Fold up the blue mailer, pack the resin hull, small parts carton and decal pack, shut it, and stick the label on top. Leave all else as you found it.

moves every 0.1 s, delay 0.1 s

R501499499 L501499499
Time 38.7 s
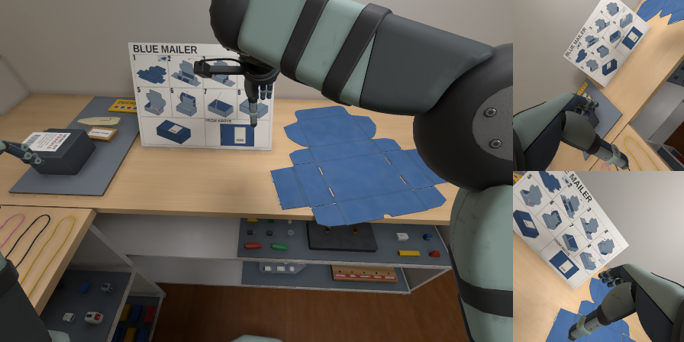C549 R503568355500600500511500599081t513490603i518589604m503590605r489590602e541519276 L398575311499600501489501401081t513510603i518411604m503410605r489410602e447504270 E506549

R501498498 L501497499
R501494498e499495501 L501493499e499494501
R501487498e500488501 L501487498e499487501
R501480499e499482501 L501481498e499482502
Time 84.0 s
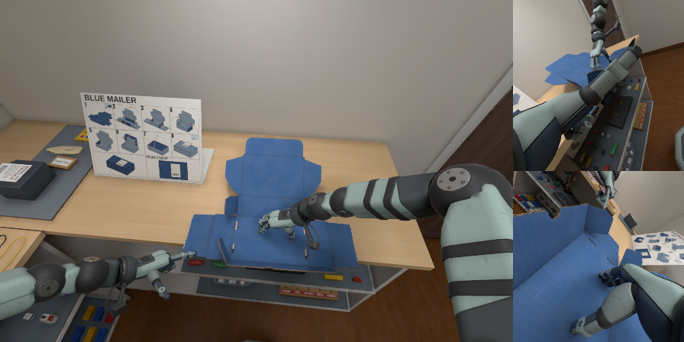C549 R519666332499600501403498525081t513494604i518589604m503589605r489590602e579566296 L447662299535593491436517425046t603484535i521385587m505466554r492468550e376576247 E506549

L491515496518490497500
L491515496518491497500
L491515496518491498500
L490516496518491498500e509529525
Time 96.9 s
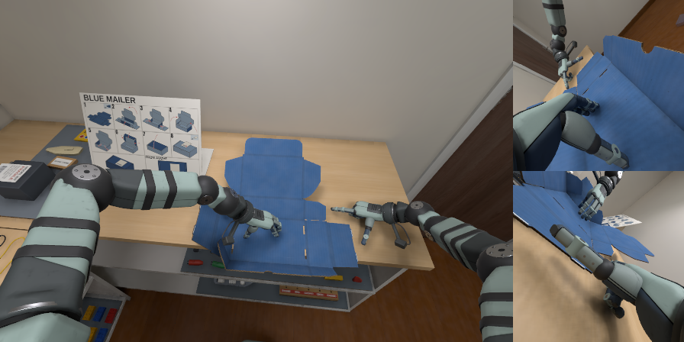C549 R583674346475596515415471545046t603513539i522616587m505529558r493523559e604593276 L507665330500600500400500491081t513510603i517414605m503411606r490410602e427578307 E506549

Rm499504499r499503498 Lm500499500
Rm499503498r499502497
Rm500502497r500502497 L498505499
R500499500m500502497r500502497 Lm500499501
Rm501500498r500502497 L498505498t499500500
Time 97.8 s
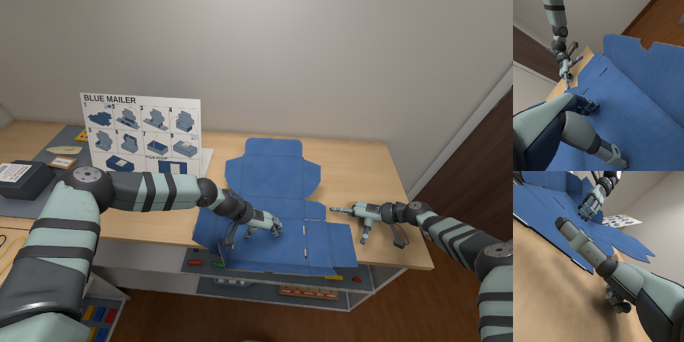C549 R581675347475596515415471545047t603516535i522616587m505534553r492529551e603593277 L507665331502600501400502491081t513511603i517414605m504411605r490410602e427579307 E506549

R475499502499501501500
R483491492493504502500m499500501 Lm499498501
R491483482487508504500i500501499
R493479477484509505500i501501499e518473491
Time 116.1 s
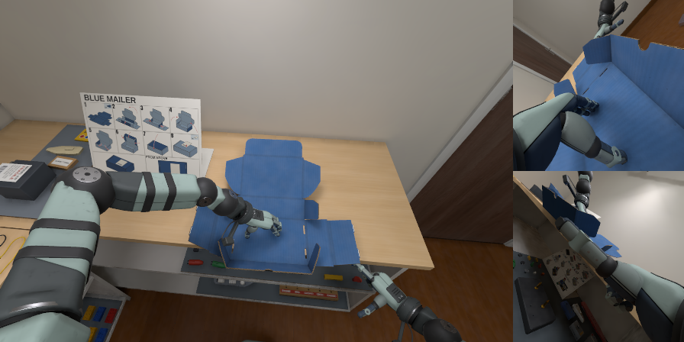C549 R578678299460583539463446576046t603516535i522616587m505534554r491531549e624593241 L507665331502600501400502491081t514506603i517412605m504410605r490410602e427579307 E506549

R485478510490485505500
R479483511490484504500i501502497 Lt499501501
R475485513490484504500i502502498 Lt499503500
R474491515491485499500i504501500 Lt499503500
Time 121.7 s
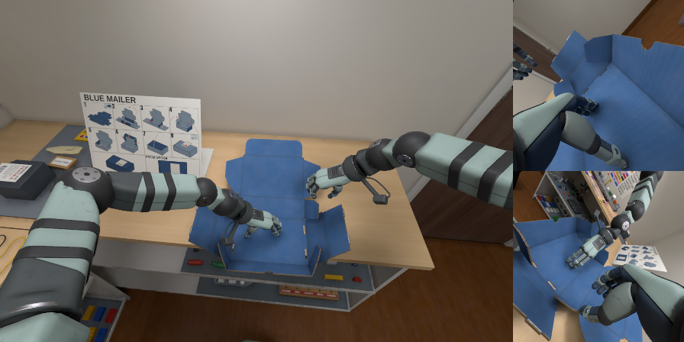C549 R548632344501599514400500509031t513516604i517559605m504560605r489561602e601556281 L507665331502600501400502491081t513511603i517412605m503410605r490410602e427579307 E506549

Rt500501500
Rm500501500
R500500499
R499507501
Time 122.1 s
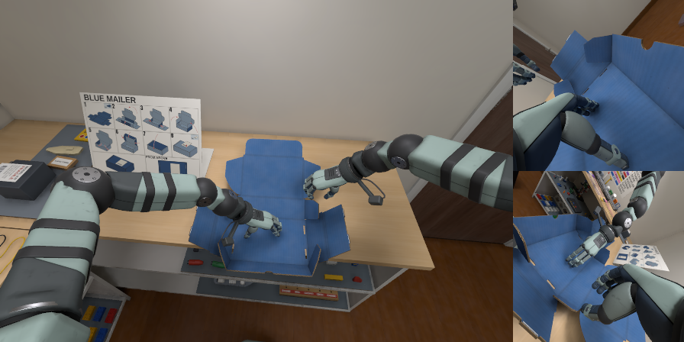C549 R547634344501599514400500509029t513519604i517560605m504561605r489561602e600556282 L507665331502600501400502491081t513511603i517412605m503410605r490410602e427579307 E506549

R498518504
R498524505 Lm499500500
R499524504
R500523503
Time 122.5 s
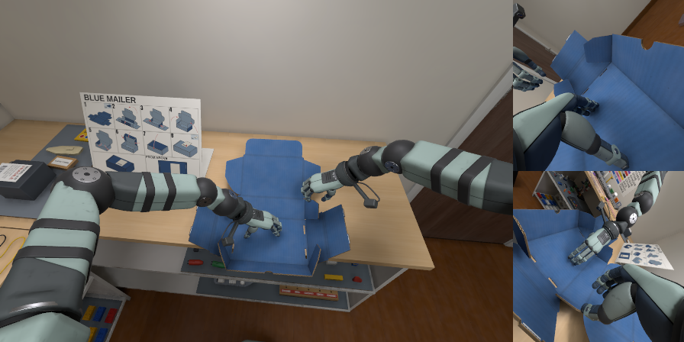C549 R547640346501599514400500509029t513519604i517560605m503560605r489561602e599560284 L507665331502600501400502491081t513511603i517412605m503410605r490410602e427579307 E506549

R500522502 Lt500499500
R500522502
R500521502 Lm499500501
R500516501
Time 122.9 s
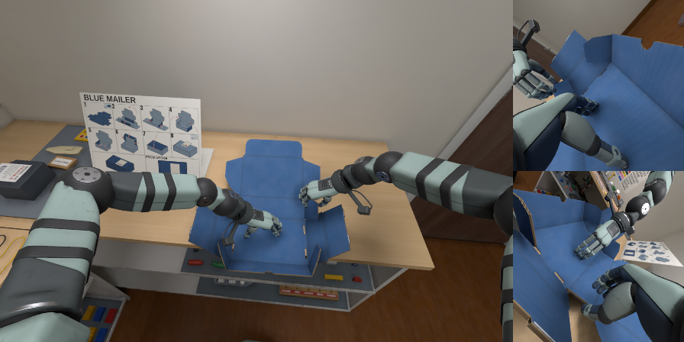C549 R547650347501599514400500509029t513519604i517560605m503560605r489561602e596565287 L507665331502600501400502491081t513511603i517412605m503410605r490410602e427579307 E506549

Lt500499500
hold
Lt500498501m499501502
hold
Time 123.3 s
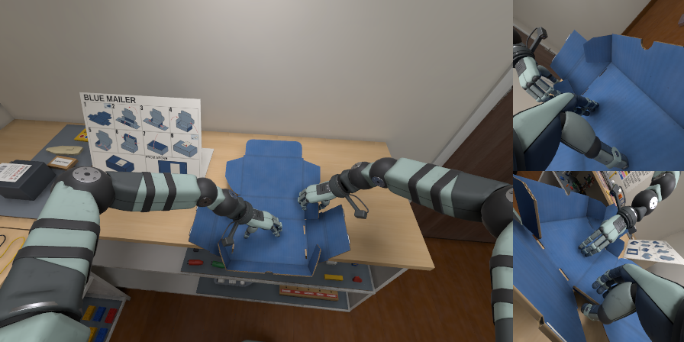C549 R547654347501599514400500509029t513519604i517560605m503560605r489561602e595568288 L507665331502600501400502491081t513511603i517412605m503410605r490410602e427579307 E506549

Lt500497501
Ri500499500
Rt500504500i500496500m500496500r500496500
Rt500505500i500495500r500495500
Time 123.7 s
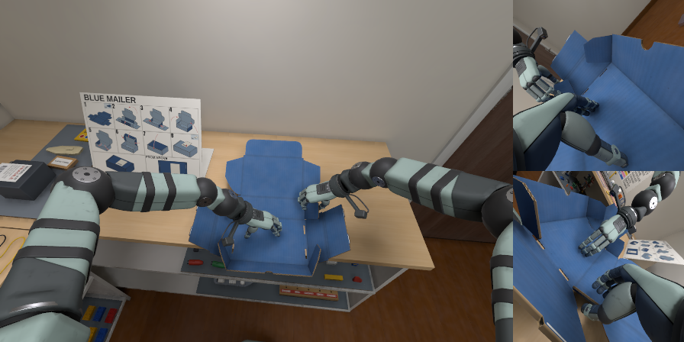C549 R547654347501599514400500509029t513519604i517560605m503560605r489561602e595568288 L507665331502600501400502491081t513509604i517412605m503410606r490410602e427579307 E506549

Ri500495500m500496500r500495500
Rt500504500i500495500m500496500r500495500
Rt500503500i500495500m500496500r500495500
Rt500503500i500495500m500496500r500495500 Lt501499500
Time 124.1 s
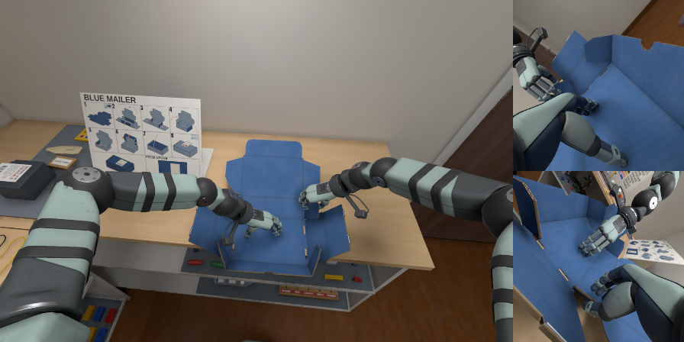C549 R547654347501599514400500509018t513524604i517554605m504555605r489554602e595568288 L507665331502600501400502491081t513509604i517412605m503410606r490410602e427579307 E506549

Rt500504500i500494500m500496500r500495500
Rt500504500i500494500m500496500r500495500 Lm500501500
Rt500504500i500494500m500496500r500495500
Rt500504500i500494500m500495500r500495500 Lt500498500
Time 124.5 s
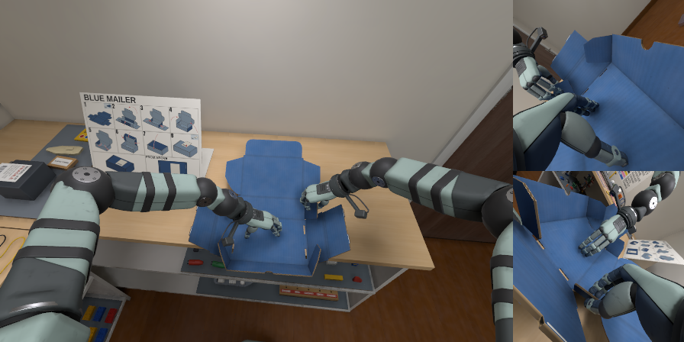C549 R547654347501599514400500509008t513528604i517547606m504550605r489548602e595568288 L507665331502600501400502491081t513509603i517412605m503410605r490410602e427579307 E506549

Rt499504500m500495500r500495500
Rt499500500m500495500r500500499
Ri500499499m500495500r500500499 Lt500498500
Rt501511497i500493498m500499499r501497499
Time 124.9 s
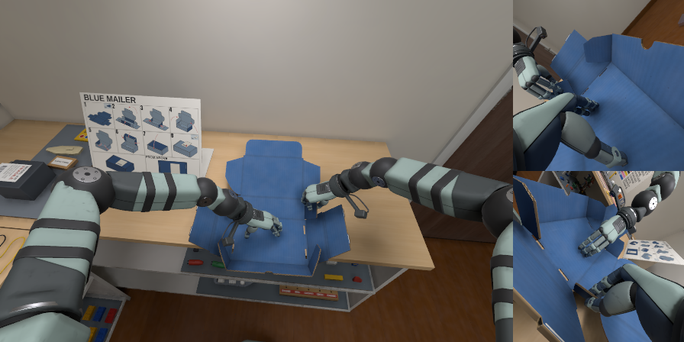C549 R547654347501599514400500508003t512528605i518544606m503545606r489546602e595568288 L507665331502600501400502491081t513508603i517412605m504410605r490410602e427579307 E506549

Rt503524490i499487494m500496497r501497499 Lm499502502
Rt505534483i498481491m501493495r501496498
Ri497480490m501491495r501494497 Lm499503502
Rr501495498
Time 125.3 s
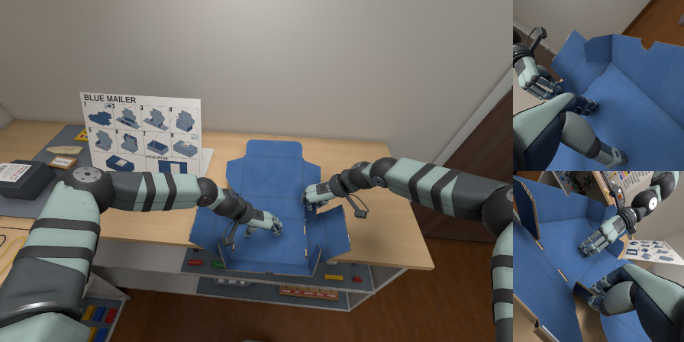C549 R546654347501599514400500508000t513533604i519543606m504545605r490546602e595568288 L507665331502600501400502491081t513507603i517412605m504409605r490410602e427579307 E506549

Rt504529484i497479489m500491495
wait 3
Lm499504501
Lt500496502i500501500r500501500
R499500494502502500500e508503496 Lt500492502i500504500m500506500r500505500
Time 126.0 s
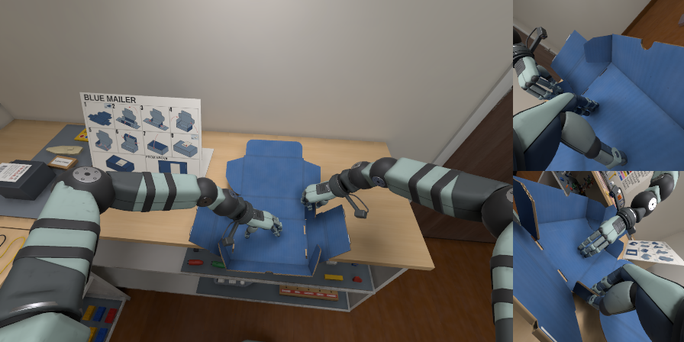C549 R546653347501599514400499508000t513533604i518543606m505545605r490546602e595568288 L508665331502600501400502491081t513507603i517412605m503410605r490410602e427579307 E506549

R495499485505504500500e517502489 Li500505500m500508500r500508500
R491500479507507500500 Lt500493501i500502500m500511501r500505500
R489502477507509501500 Li500500499m500507501r500505500
R488505479506512502500t506529484r500495498 Li500499499m500507501r500504500
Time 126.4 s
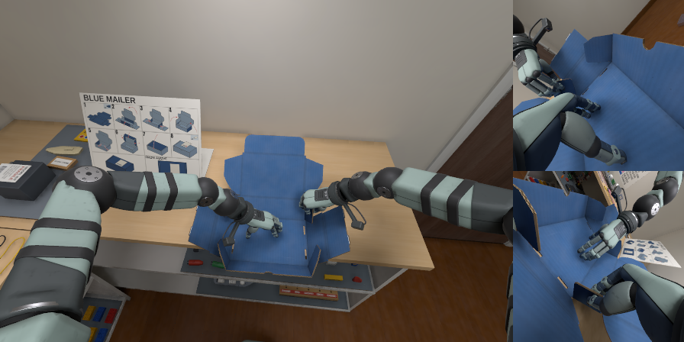C549 R543653342501598522401498515000t512533604i518542605m505544604r490546602e601568283 L508665330501600501400501491077t513505604i517419607m503412604r490417602e427579307 E506549

R488507482506514503500
R489508485505516504500
R490508488504517505500 Li500494499m500507501
R491507491503518506500
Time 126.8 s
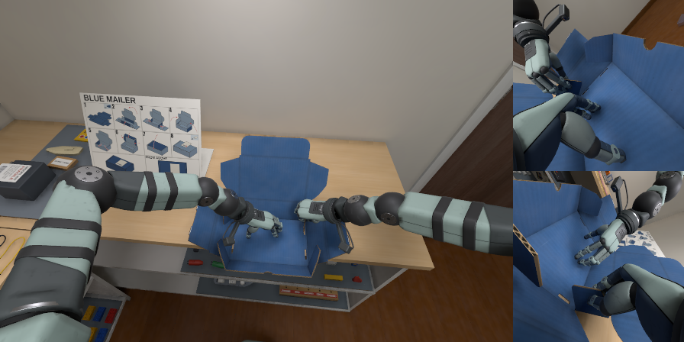C549 R539655337502595531407491535000t511533604i518542605m505544604r490546602e607572278 L508665331501600501400501491076t513505604i517419607m504413604r490420602e427579307 E506549

R492507492503518506500t509529484r501493497
R492507495503518507500
R491506497503518507500e498520499 Lt500497501
R492507498502516507500e496521500
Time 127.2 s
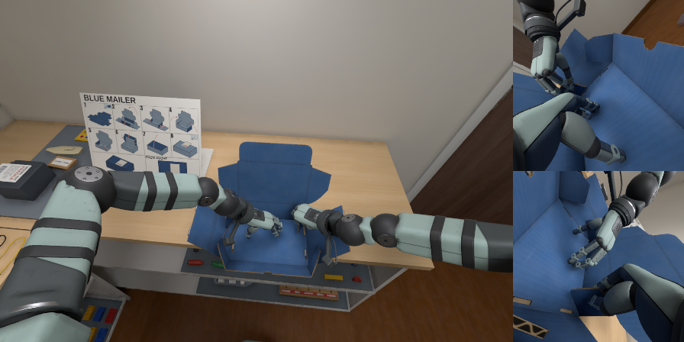C549 R536656336503593536420481556000t510533604i518541605m505545604r490548602e608578277 L508665331501600501400501491078t513504604i517415606m504413604r490420602e427579307 E506549

R493508499501513506500e496519500 Lt500495501i500499500m500502501r500499500
R495507499500509504500e496513501 L496495498t500481501i500506501m500506501
Rt512529483i498481490m499492496r501492496e497505502 L496480498499499501500t501468499i500514503m500511501
L495462496500497498500t502464495i500519502m500512500
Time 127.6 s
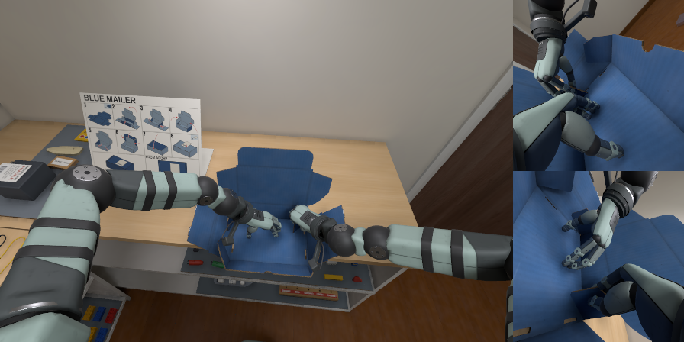C549 R534658336504593538431475568000t509533604i518541605m505544604r490547602e607584277 L507663330500600500400500491064t513494605i517418606m504416605r490420602e427579307 E506549

L492452490500494495500t500510499i500498499m500504500r500502500
Rt513529484m501493497r501493497 L487452486500491494500t499523500i500494497m500499500r500501500e464481485
L489468489500494495500t499526501
hold
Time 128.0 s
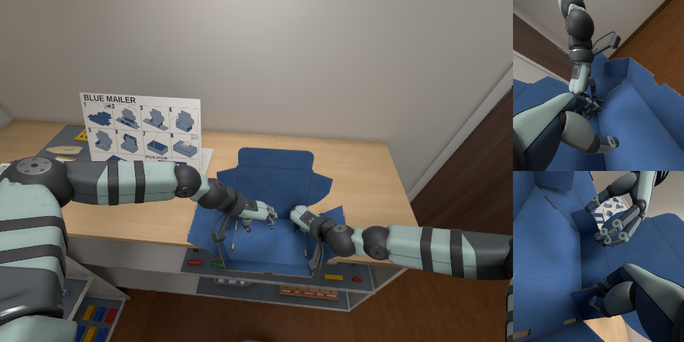C549 R534658336504593538431475568000t510533603i517541605m503544604r490547602e607583277 L503645326507600501402507481058t513493605i517423606m504423605r490421602e416570303 E506549

L500499500
hold
hold
R500499499500500500500t514529484
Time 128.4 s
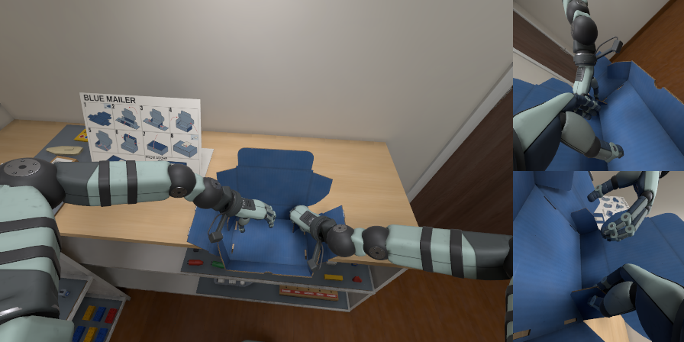C549 R534658336504593537431475568000t510533603i517541605m504544604r490547602e607583277 L502644326508600501402508481065t513500604i517421605m504422605r490421602e414569302 E506549

hold
hold
hold
hold
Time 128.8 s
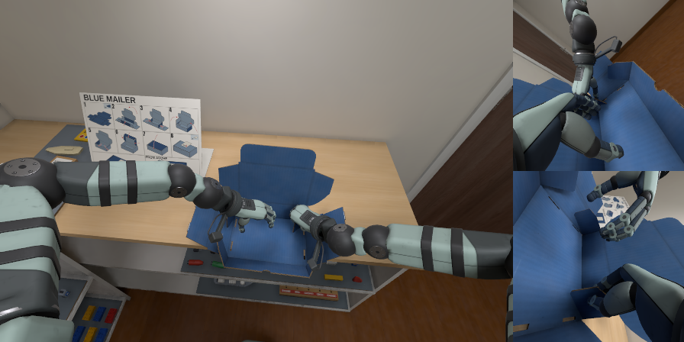C549 R534657336505593538431476568000t511533603i517541605m504544605r490547602e607583277 L503644326508600501402508481066t513500604i517421605m504422605r490421602e414569302 E506549

R499502498 L499498498
R498505497500500502500 L495490495500497498500
R498507496 L490481491499494496500
R499507496t515530483 L480478487497491493500
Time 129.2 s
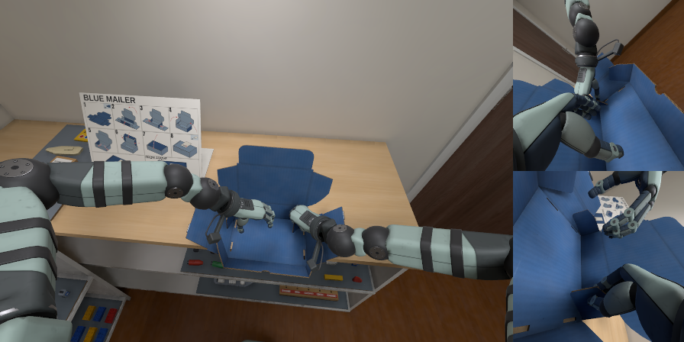C549 R534658336504593538431475568000t511533603i517542605m504544605r490547602e607583276 L501641325509600501403509479066t513500604i517421605m504422605r490421602e412568301 E506549

L472481484495489490500
L466486483493488489500
L463491482491487488500
L462493481491487488500
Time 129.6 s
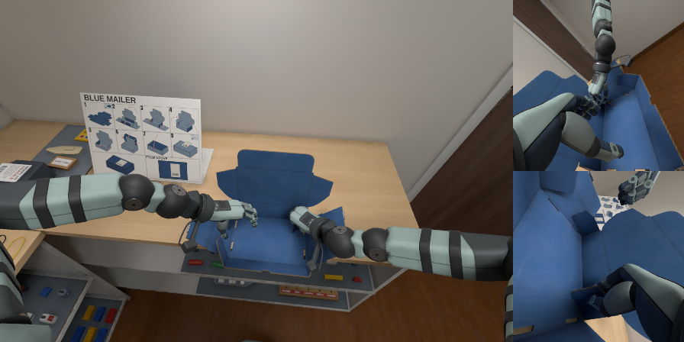C549 R534658336504592538431475568000t512533603i517542605m504544604r490547602e607584277 L490634318524597496410520462066t513500604i517421605m504422605r490421602e397568289 E506549

L463494481491487488500
L465494482492487488500
L466496482492487488500
L469500484493487488500
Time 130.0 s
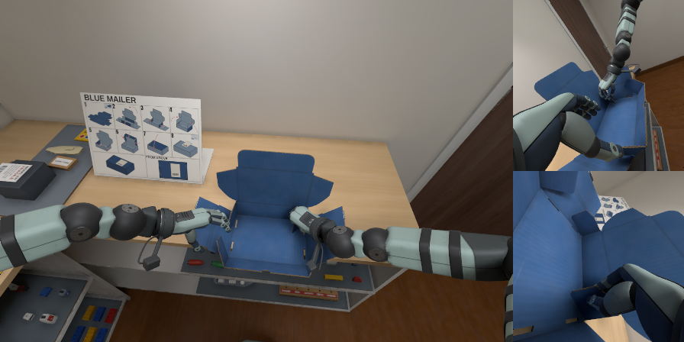C549 R534658336504592538431475568000t512533603i517542605m504544604r490546602e607584277 L475631311542590490424530442066t513500604i517421605m504422605r490421602e382572267 E506549

L474504485494487487500
L480509487495487487500
L483512488497487487500
L485514489497486486500
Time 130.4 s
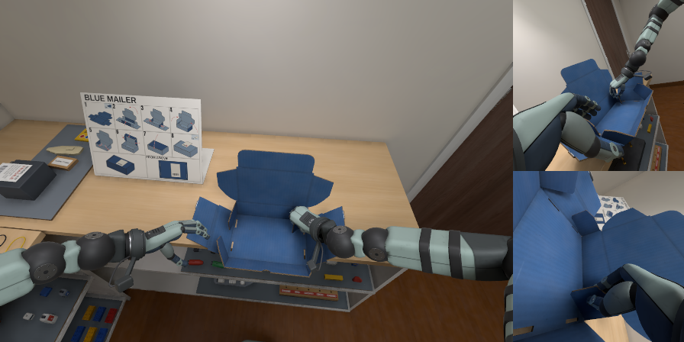C549 R534658336504592538431475568000t512533603i517542605m504544604r490546602e607584277 L464633305560579493443537427066t513500604i517421605m504422605r490421602e376575247 E506549

L486514489497486486500
L487514489498486487500
L487514489498486487500
L486515489498486486500
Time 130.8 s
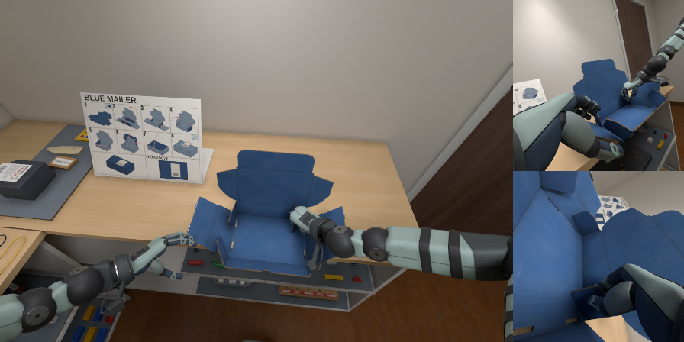C549 R534658336504592538431475568000t512533603i517542605m504544604r490546602e607584277 L459639301575566504467543416066t513500604i517421605m504422605r490421602e376576240 E506549

L487515490498487487500
L489515492498487488500
L491516496498488489500e510522540
L497518505499491491500
